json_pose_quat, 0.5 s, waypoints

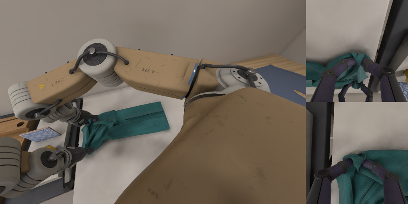R 501 -92 18, 29 -22 -93, -56 -83 2, 19, tips 0 -17 146, 0 19 145. L 377 6 26, 34 -23 -91, 56 83 0, 1, tips 0 9 146, 0 -8 146. Base. Head -54 49. Camera 73 -63 498, 38 -53 -76, -81 -58 0
{"right": {"position": [0.501, -0.092, 0.018], "rotation": [0.062, 0.940, -0.287, 0.173], "gripper": 0.019, "thumb": [0.000, -0.017, 0.146], "index": [0.000, 0.019, 0.145]}, "left": {"position": [0.377, 0.006, 0.026], "rotation": [0.201, 0.288, 0.934, -0.061], "gripper": 0.001, "thumb": [0.000, 0.009, 0.146], "index": [0.000, -0.008, 0.146]}, "base": [0.000, 0.000, 0.000], "head": [-0.949, 0.862]}

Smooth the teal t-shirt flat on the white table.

{"right": {"position": [0.498, -0.094, 0.014], "rotation": [0.061, 0.940, -0.288, 0.171], "gripper": 0.013, "thumb": [0.000, -0.007, 0.146], "index": [0.000, 0.022, 0.146]}, "left": {"position": [0.377, 0.005, 0.027], "rotation": [0.200, 0.289, 0.934, -0.055], "gripper": 0.000, "thumb": [0.000, -0.002, 0.140], "index": [0.000, 0.009, 0.138]}, "head": [-0.942, 0.862]}
